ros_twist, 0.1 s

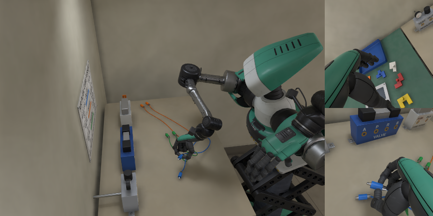R 482 6 83, 25 26 -93, 54 -84 -9, 2, tips 18 34 106, 18 59 107, 6 43 65, -9 40 58, -21 40 53. L 356 402 377, 0 0 -100, -100 0 0, 96, tips 15 12 123, 21 -106 124, 4 -106 125, -13 -107 122, -28 -104 102. Base. Camera 752 881 939, -18 -82 -54, -97 23 -3

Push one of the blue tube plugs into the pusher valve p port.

right_twist: {linear: {x: 0.102, y: -0.166, z: 0.009}, angular: {x: 0.13, y: 0.06, z: -0.67}}
right_gripper: {position: 0.000}
right_thumb: {thumb_x: 0.000, thumb_y: 0.000, thumb_z: 0.000}
right_index: {index_x: 0.000, index_y: 0.000, index_z: 0.000}
right_middle: {middle_x: 0.000, middle_y: 0.010, middle_z: -0.004}
right_ring: {ring_x: -0.004, ring_y: 0.008, ring_z: -0.009}
right_little: {little_x: 0.000, little_y: 0.000, little_z: 0.000}
left_twist: {linear: {x: 0.000, y: 0.000, z: 0.000}, angular: {x: 0.00, y: 0.00, z: 0.00}}
left_gripper: {position: 0.096}
left_thumb: {thumb_x: 0.000, thumb_y: 0.000, thumb_z: 0.000}
left_index: {index_x: 0.000, index_y: 0.000, index_z: 0.000}
left_middle: {middle_x: 0.000, middle_y: 0.000, middle_z: 0.000}
left_ring: {ring_x: 0.000, ring_y: 0.000, ring_z: 0.000}
left_little: {little_x: 0.000, little_y: 0.000, little_z: 0.000}
cmd_vel: {linear: {x: 0.000, y: 0.000}, angular: {z: 0.00}}
